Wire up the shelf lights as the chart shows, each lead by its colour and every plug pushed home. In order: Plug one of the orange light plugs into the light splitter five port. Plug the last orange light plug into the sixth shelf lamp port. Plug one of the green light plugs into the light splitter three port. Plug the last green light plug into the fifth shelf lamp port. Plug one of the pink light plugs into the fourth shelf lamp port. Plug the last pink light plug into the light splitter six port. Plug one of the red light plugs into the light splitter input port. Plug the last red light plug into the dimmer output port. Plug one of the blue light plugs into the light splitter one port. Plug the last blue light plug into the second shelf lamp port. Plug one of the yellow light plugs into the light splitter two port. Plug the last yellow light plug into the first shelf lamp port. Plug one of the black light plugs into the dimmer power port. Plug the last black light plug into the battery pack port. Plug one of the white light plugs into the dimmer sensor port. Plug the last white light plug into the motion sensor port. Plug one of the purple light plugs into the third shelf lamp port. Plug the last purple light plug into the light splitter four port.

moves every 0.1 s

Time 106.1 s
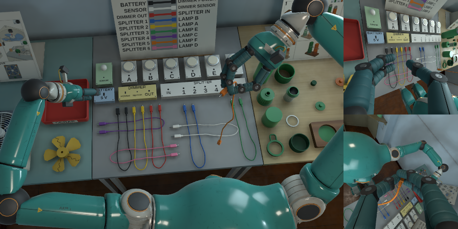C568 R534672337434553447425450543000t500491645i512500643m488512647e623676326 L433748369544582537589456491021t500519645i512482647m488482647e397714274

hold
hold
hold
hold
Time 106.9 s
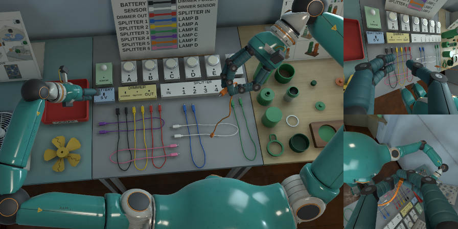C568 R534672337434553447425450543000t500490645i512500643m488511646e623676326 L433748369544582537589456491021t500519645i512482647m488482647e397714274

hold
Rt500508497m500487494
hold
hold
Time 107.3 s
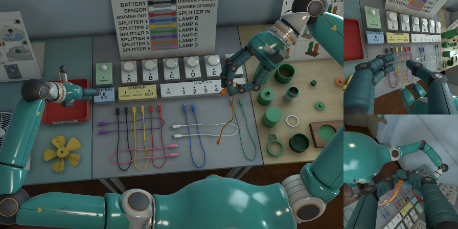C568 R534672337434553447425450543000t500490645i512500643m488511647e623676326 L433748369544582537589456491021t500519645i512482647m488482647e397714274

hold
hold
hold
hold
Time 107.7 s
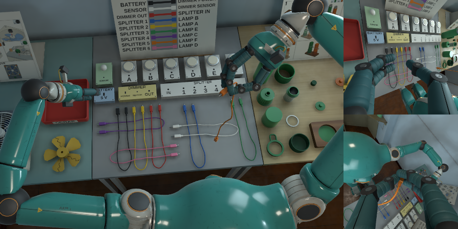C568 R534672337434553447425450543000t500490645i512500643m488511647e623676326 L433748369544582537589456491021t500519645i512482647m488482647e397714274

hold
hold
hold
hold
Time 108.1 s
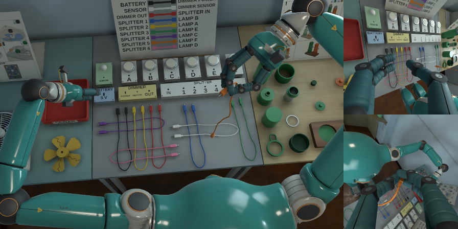C568 R534672337434553447425450543000t500490645i512500643m488511647e623676326 L433748369544582537589456491021t500519645i512482647m488482647e397714274

R500509500500492500500
R499520501500484500500
R498532502500481500500
R499538502500483500500
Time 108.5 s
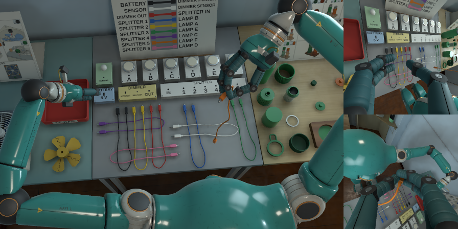C568 R534678337443553437419450531000t500490645i512500643m488511647e619679332 L433748369544582537589456491021t500519645i512482647m488482647e397714274

R505533502500489500500e501510510
R512526504e510508502
R520531508t500510495i500499499m500486494e520512500
R525541514501500500500t500508496i500500499m500487495
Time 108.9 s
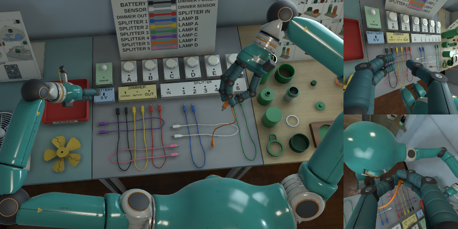C568 R539694338452553430416450520000t500490645i512500643m488511647e623684335 L433748369544582537589456491021t500519645i512482647m488482647e397714274

R527546520505500502500
R526549525511500503500m500487494
R523548527516499504500t500510495i500498499m500485493
R520546528520498504500t500513494i500496498m500483492
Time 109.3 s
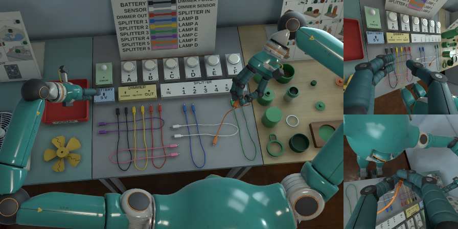C568 R550716349449560438418443512000t500490645i512500643m488511647e634693335 L433748369544582537589456491021t500519645i512482647m488482647e397714274

R517543530523497504500t500515493i500494498m500481491e515510495
R514541531525496504500t500517492i500493497m500479490e513509495
R512540531526495504500t500519490i500492496m500478489e513510495
R511540531527495503500t500520489m500477488e512509495
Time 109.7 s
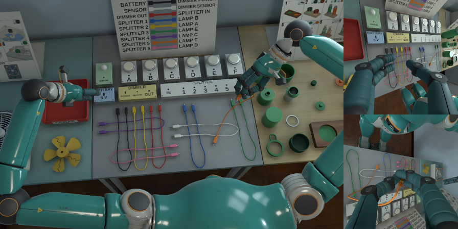C568 R556735362448575460423438485000t500491645i512498642m488511647e640698333 L433748369544582537589456491021t500519645i512482647m488482647e397714274

R509539531527495501500t500520489i500492496m500476488
R508538531527494500500
R506538531527493498500
R505538531527493497500
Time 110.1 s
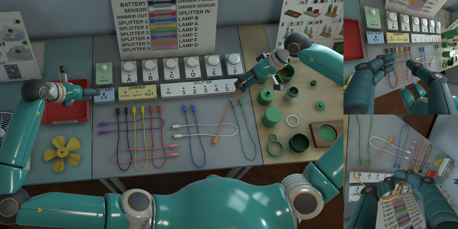C568 R560752377450586488426451455000t500492644i512497642m488511647e644702333 L433748369544582537589456491021t500519645i512482647m488482647e397714274

R504538532527493496500
R503539532527493494500
R501540531526493493500
R499541531525493492500e493504510
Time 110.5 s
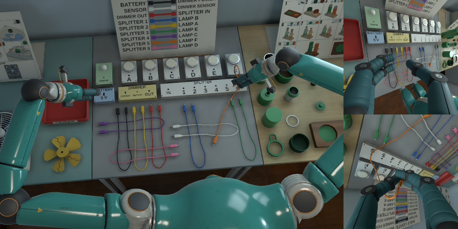C568 R562768389456589514429476434000t500492644i512497642m488511647e644706335 L433748369544582537589456491021t500519645i512482647m488482647e397714274

R498544531524494491500e486503515
R496546529522494491500
R495546523516496493500
R495544517510498495500
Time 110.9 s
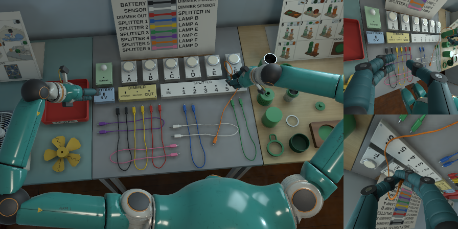C568 R560789404465584541436511424000t500492644i512497642m488511647e638709342 L433748369544582537589456491021t500519645i512482647m488482647e397714274

R497535511505499497500
R499524505e491509510
R500512502t500518491i500494497m500477489
Rt500512495i500499499m500482492
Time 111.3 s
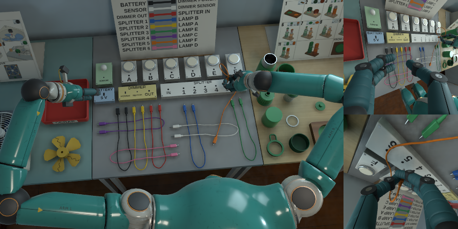C568 R560801407467583544438516423000t500492645i512497642m488511647e634714347 L433748369544582537589456491021t500519645i512482647m488482647e397714274

Rt500507498i500502501m500485494
Rt500507497
hold
R500500499501501500500t500509496m500486494
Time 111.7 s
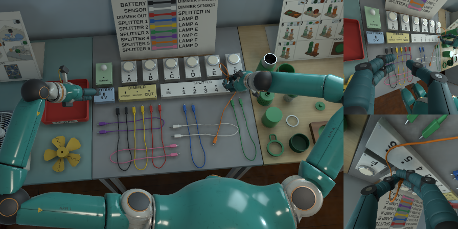C568 R560801407467583544438516423000t500490645i512499643m488511647e634714347 L433748369544582537589456491021t500519645i512482647m488482647e397714274

R501502499503501497500
R502505499504500494500
R502506499504500494500
R501505499504500494500
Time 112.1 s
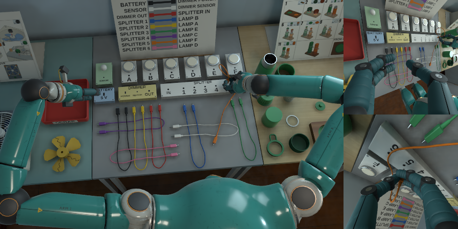C568 R561802407473583549438524425000t500490645i512499643m488511647e633715348 L433748369544582537589456491021t500519645i512482647m488482647e397714274

R501504499503500496500
R500504500
R500506500
R500506500
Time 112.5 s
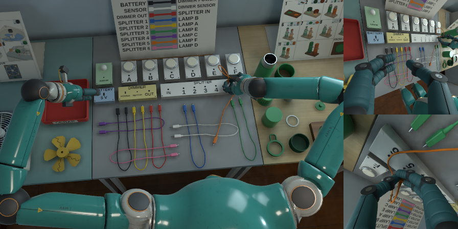C568 R561804406475583551439528426000t500490645i512499643m488511647e632716349 L433748369544582537589456491021t500519645i512482647m488482647e397714274

R500505500
R500505500t500511495i500498499m500484493
R500506500t500514494i500496498m500482492
R500507500t500516492i500495497m500480491
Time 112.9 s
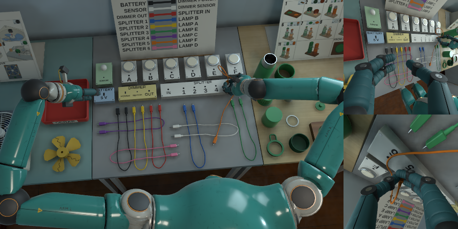C568 R561805406475582551439528426000t500491645i512499643m488511647e632717349 L433748369544582537589456491021t500519645i512482647m488482647e397714274

R501510500t500518490i500493496m500479489
R501512500t500520489i500492495m500477488
R501513500t500520489m500476488e495504504
R501515500
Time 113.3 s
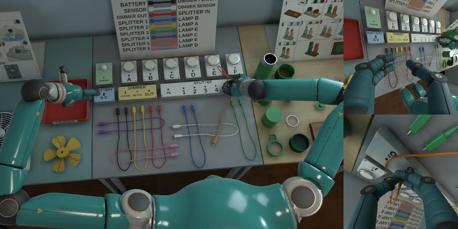C568 R561807406475582552439528426000t500491644i512497641m488511646e632718350 L433748368544582537589456491021t500519645i512482647m488482647e397714274

Ri500493496
R501510500t500522487m500479491
R501503500
R501498500
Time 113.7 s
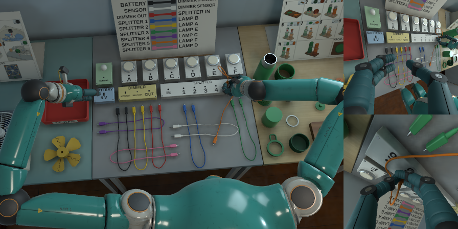C568 R561807406475582551439528426000t500492644i512497641m488511647e632718350 L433748368544582537589456491021t500519645i512482647m488482647e397715274

R500498500
hold
Rt500516492i500497499m500482492
Rt500510496i500502501m500486495
Rt500507497i500501500m500490496
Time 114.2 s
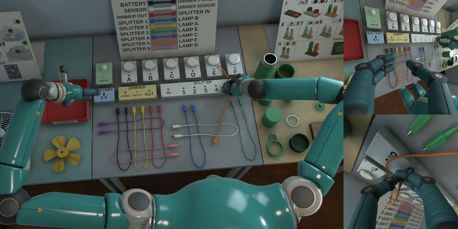C568 R561807406475583551439528425000t500491644i512498642m488512647e632717350 L433748369544582537589456491021t500519645i512482647m488482647e397714274

Rt500503499i500499500m500497499
Rt500500499i500499499m500501500
Rt500498499i500501499m500502499
R500497499t500497499i500503499m500503499
R502490496t500496500i500506501m500504500
R503480492t500493501i500515504m500506500e506486491
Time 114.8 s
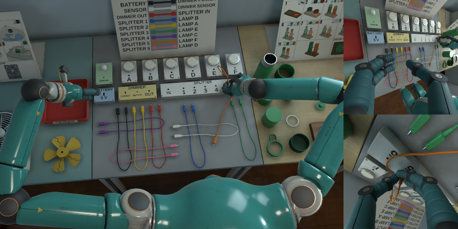C568 R561805406475583551439528425004t500488644i512501641m488516647e633716349 L433748369544582537589456491021t500519645i512482647m488482647e397714274

R504468485499500501500t500494501i500515504m500503500e511479484
R504461478497501501500t500495501i500513504e515476479
R501462471489503504500
R497466468481506507500i500504501
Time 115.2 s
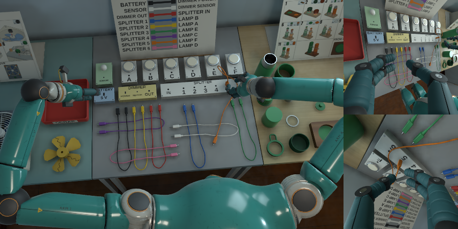C568 R562789397474585546437521425019t500481645i512516646m488519647e638707341 L433748369544582537589456491021t500519645i512482647m488482647e397714274

R494476468474508509500
R491486470470509509500i500502500
R490493472469510508500
R490498472468511506500
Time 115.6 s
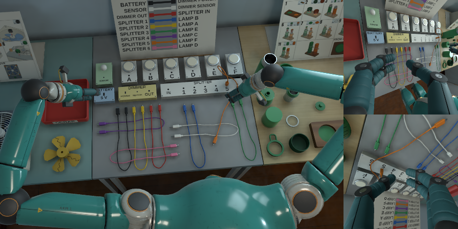C568 R559782382466593513427482434021t500481645i512518646m488519647e640705338 L433748369544582537589456491021t500519645i512482647m488482647e397714274

R489502473467510503500
R489505474467510501500e486508516
R490509475467510500500e483510518
R490512476467510498500
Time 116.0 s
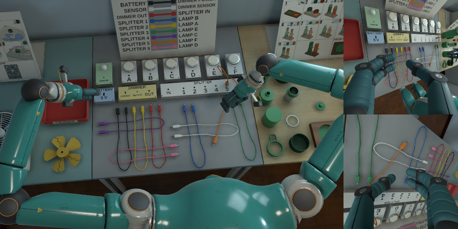C568 R554784370463589473419455463021t500481645i512519646m488519647e634708345 L433748369544582537589456491021t500519645i512482647m488482647e397714274

R490517477467509495500
R490520477468507493500
R490525478469506492500
R491530479471506491500
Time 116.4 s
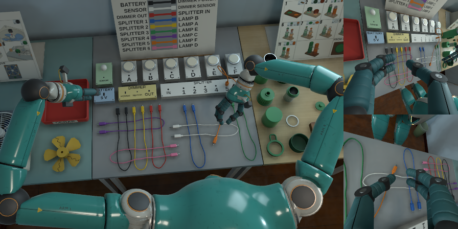C568 R550792359465570438412453496021t500481645i512519646m488519647e624718354 L433748369544582537589456491021t500519645i512482647m488482647e397714274

R492535482477504492500
R494535487483502494500
R497529493491501496500
R499521497
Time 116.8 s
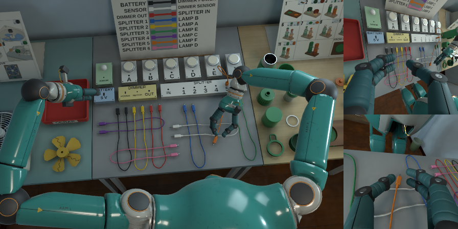C568 R547804353468554422408463511021t500481645i512519646m488519647e615732360 L433748369544582537589456491021t500519645i512482647m488482647e397714274

R500510499
R500503499
R500500500
hold
R499501500
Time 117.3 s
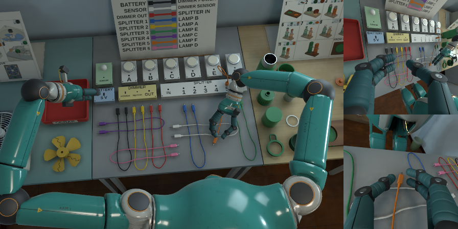C568 R547808352468555422408463512021t500481645i512519646m488519647e615734361 L433748369544582537589456491021t500519645i512482647m488482647e397714274

R496505498
R494510496499499500500m500499500
R496511497t500504499i500497499m500496499
R499511499t500504500i500496500m500495500
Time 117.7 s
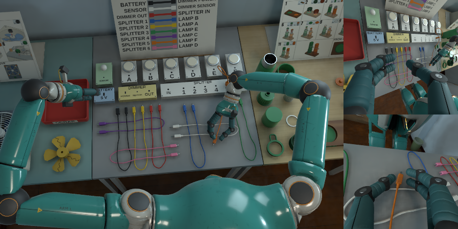C568 R546811351469554422408463511021t500481645i512519646m488518647e613736361 L433748369544582537589456491021t500519645i512482647m488482647e397714274

R500510500t500504500i500496500m500495500
R500508500t500504500i500496500m500495500
R500504500t500504500i500496500m500495500
Rt500504501i500496501m500495500
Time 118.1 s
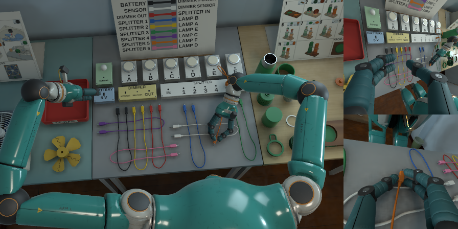C568 R546814351469554422408463511008t500487645i512513646m488512647e612738362 L433748369544582537589456491021t500519645i512482647m488482647e397714274

Rt500498501i500496501m500499500
Ri500495500m500500499
Ri500494500
Rt500501500i500498499m500497499
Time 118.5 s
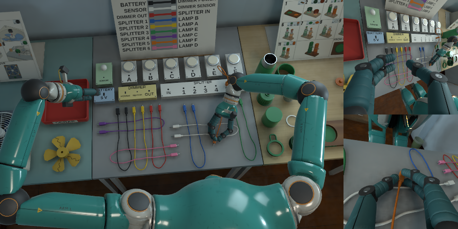C568 R545814351469554422408463511006t500488645i512508647m488513647e612738362 L433748369544582537589456491021t500519645i512482647m488482647e397714274

Rt500510496i500493497m500490497
Rt500519491i500487493m500483493
Rt500523487i500484491m500479490
Rt500520489
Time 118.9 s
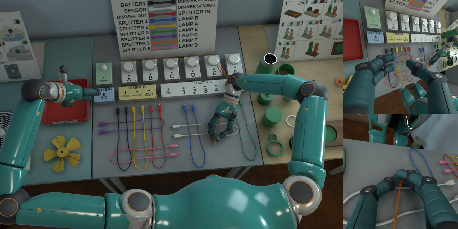C568 R546814351469554422408463511000t500492644i512499643m488512647e612738362 L433748369544582537589456491021t500519645i512482647m488482647e397714274

R500499500i500491495m500477489
R500496500
R500487501t500516492i500494497m500479491
R502478504502500500500t500510495i500498499m500484493
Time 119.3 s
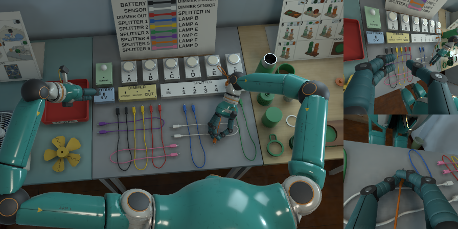C568 R546813351469554422408463511000t500492643i512498642m488512647e613737361 L433748369544582537589456491021t500519645i512482647m488482647e397714274

R505468511507500500500t500506498i500501501m500487495e508469495
R508462518513500499500
R511462526519500498500
R513466531524500498500
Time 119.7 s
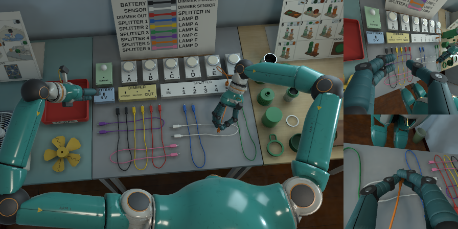C568 R549797359470568433407463504000t500491644i512500644m488512647e618721358 L433748369544582537589456491021t500519645i512482647m488482647e397714274

R514472534526500497500
R514477536526499496500
R514482538527499496500
R513486539528499496500t500509496i500498499m500486494
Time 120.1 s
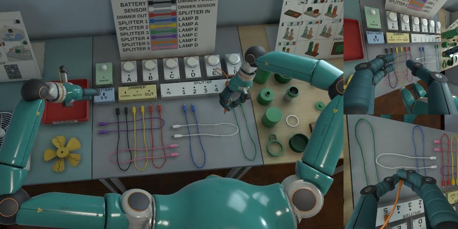C568 R555787376474590465406469489000t500491644i512500644m488512647e623707351 L433748369544582537589456491021t500519645i512482647m488482647e397714274

R514489540527498495500t500508497i500499500m500487495
R514492541527498494500t500510496i500498499m500485494
R513496542527498493500t500512494i500496498m500483493
R513499542526498493500t500515492i500494496m500481491
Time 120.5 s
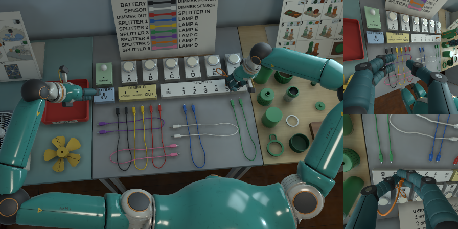C568 R562784395483598504404484477000t500492644i512500643m488512647e624701346 L433748369544582537589456491021t500519645i512482647m488482647e397714274

R512503542526499492500t500517491i500492496m500479490
R512507543525499492500t500518490i500491495m500477489e494500503
R511514543524499492500t500519489i500491495m500476488e495511509
R510521542522499492500i500491495e497523514
